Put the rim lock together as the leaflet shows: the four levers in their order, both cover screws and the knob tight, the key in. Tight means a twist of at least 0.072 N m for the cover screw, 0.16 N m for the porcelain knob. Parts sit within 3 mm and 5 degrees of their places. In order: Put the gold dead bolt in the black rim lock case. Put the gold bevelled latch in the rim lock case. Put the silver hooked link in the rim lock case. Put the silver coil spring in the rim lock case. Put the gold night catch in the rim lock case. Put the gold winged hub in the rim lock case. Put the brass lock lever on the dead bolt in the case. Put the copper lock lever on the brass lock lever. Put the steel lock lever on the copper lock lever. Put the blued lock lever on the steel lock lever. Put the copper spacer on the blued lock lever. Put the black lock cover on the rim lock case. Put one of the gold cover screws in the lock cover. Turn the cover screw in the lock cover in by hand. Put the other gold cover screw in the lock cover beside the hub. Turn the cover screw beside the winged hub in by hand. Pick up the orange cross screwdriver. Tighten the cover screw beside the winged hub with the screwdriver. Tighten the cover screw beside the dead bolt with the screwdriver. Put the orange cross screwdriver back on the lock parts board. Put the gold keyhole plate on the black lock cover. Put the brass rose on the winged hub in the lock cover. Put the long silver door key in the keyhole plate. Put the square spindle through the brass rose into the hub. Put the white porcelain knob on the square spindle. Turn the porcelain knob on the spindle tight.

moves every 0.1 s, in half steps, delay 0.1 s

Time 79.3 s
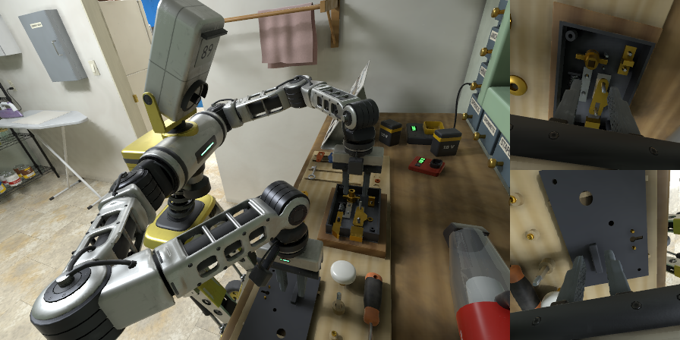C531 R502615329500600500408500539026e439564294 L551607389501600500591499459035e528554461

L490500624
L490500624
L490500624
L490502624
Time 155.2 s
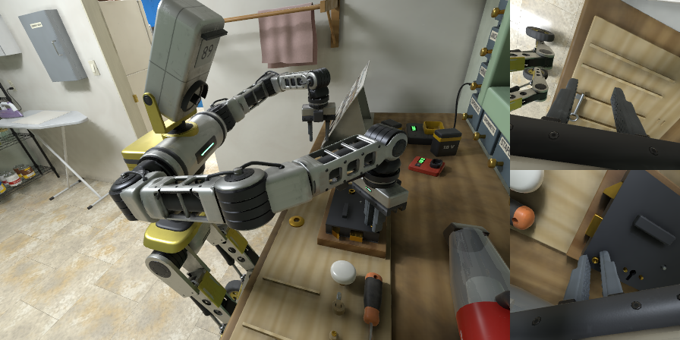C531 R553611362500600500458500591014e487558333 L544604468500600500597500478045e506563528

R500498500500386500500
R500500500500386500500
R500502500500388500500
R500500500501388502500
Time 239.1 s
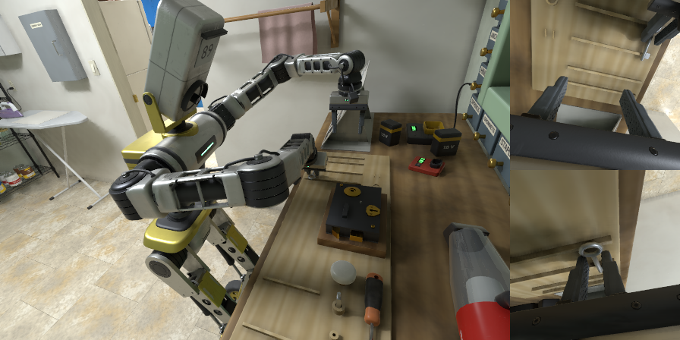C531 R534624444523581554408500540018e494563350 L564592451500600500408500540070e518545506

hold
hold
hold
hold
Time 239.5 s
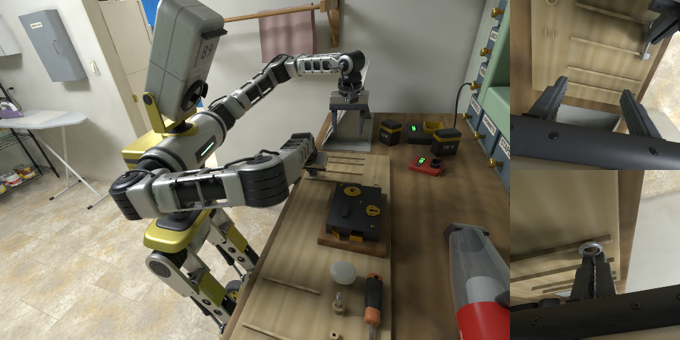C531 R534623444523581554408500540005e494563350 L564592451500600500408500540070e518545506

R500482496498502501500 L494488511
R504458488494510502500 L483472524
R512430470486534508500 L468448540
R518410448476558516500 L462436551
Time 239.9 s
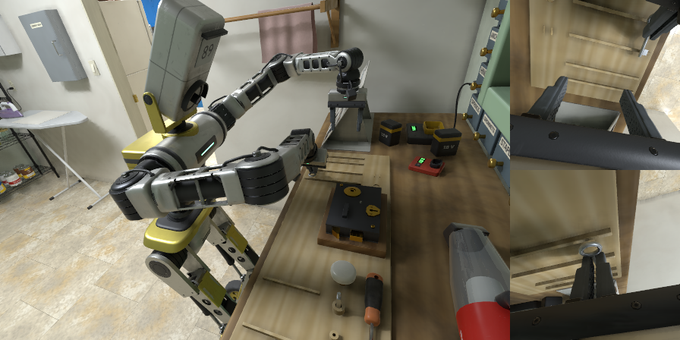C531 R534619443524582552410500543005e494559349 L562589453500600500408500540070e516544508

R520406430471574524500 L467444543e469486531
R520420419470584533500 L479464528
R517450418475590540500 L490482513
R514478420481592544500
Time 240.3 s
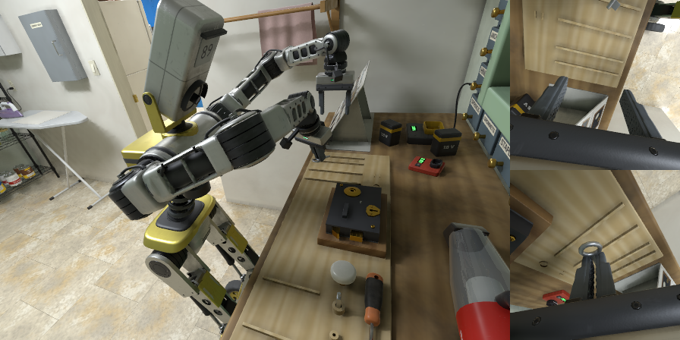C531 R539600429528594520444499583005e489541355 L555578462500600500408500540070e510542515

R512494422488590546500
R512500427495590547500 L502500499
R512502431505590545500
R513500435512588542500
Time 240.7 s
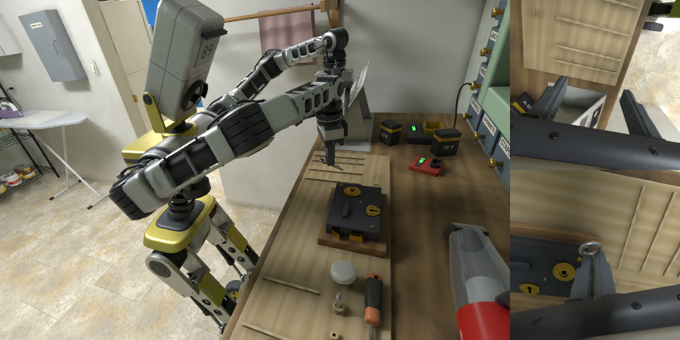C531 R541597412499600501510499599005e490542361 L555577463500600500408500540070e510542515

R515498438520588541500
R518498441525588537500
R522498442532588533500
R525496443536588527500
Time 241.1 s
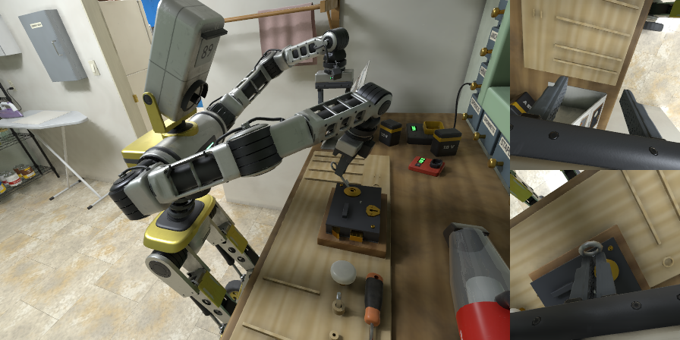C531 R544597398476594525571499571005e492550354 L555577463500600500408500540070e510542515

R529494443541590518500e465518383
R534494444543590511500e446516373
R535494441545588504500e432520374
R535498441544582498500e426526387
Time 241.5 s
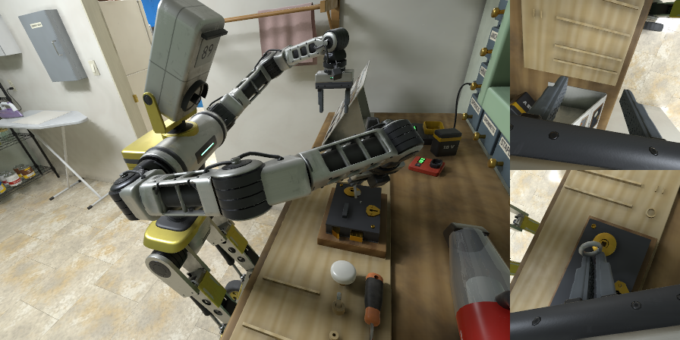C531 R551596386494577564599500510005e485555330 L555577463500600500408500540070e510542515

R529510452533564496500
R520516469519542495500
R509514486509520494500
hold
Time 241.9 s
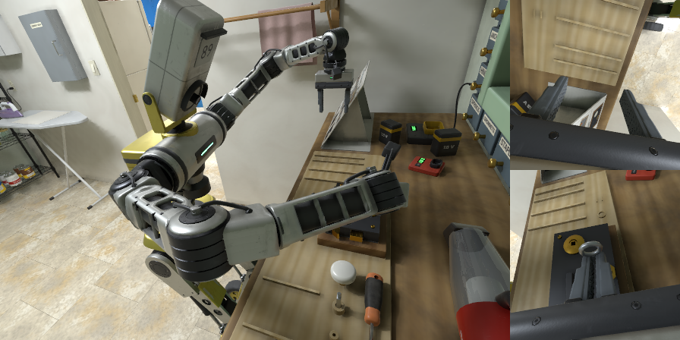C531 R557597375530559575593501462005e472560312 L555577463500600500408500540070e510542515

R500500500500500500500
hold
R500500500500500500500
R500502500499502498500
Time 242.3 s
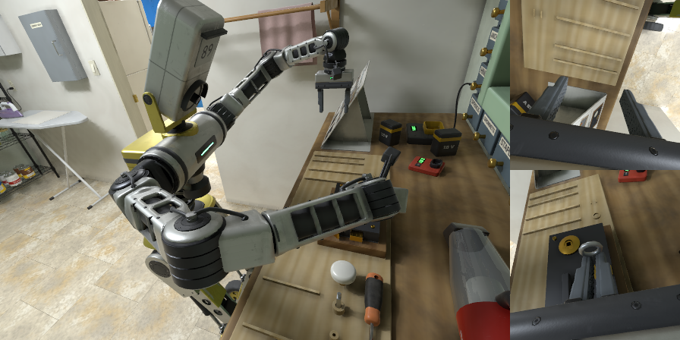C531 R557598375533557575592501460005e471561311 L555577463500600500408500540070e510542515

R498504501
R498504501499502498500
hold
hold
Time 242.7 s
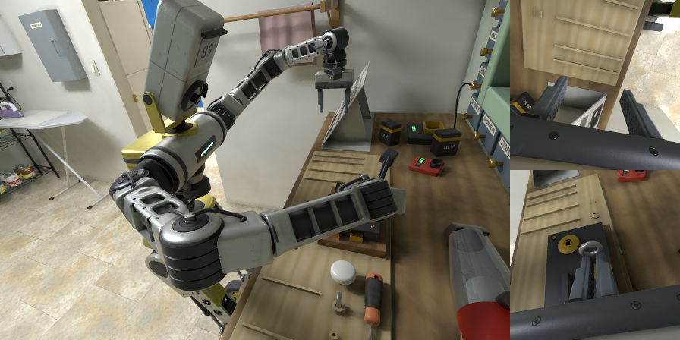C531 R557599375534557574591499458005e470561311 L555577463500600500408500540070e510542515

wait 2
R500502500
R500504500
R500508500
R500510500
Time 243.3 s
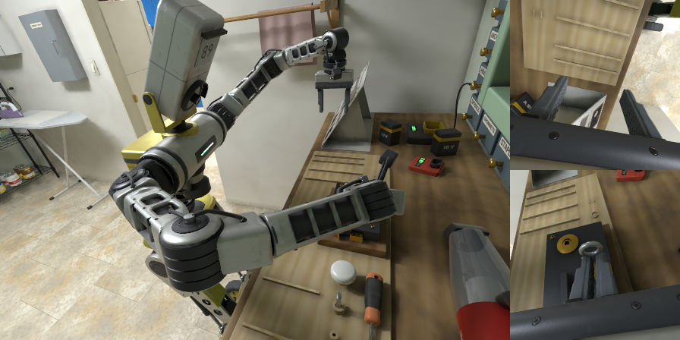C531 R557600375535557574591499458005e470561311 L555577463500600500408500540070e510542515

R500512500
R500512500
R500512500
R500512500
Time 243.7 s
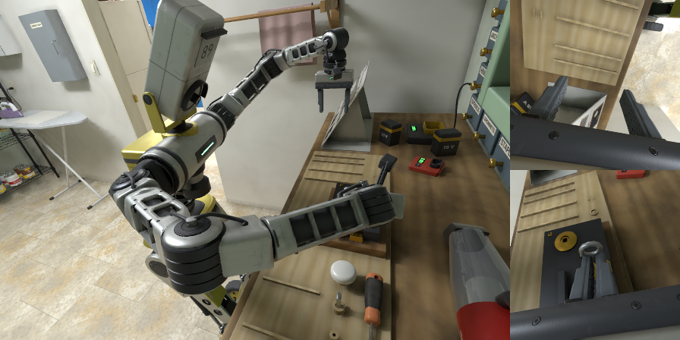C531 R557602375535557574591499458005e470562311 L555577463500600500408500540070e510542515

R500516500
R502500499500500500500
R502502499499500503500
hold
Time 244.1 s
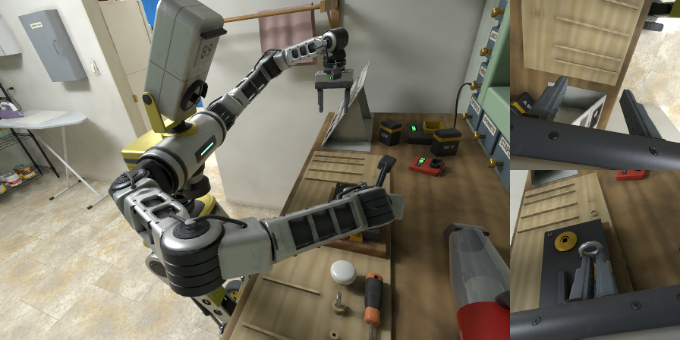C531 R557602375535556575591499458005e470563310 L555577463500600500408500540070e510542515

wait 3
R500502500
R500500500499502503500
R500498500
hold
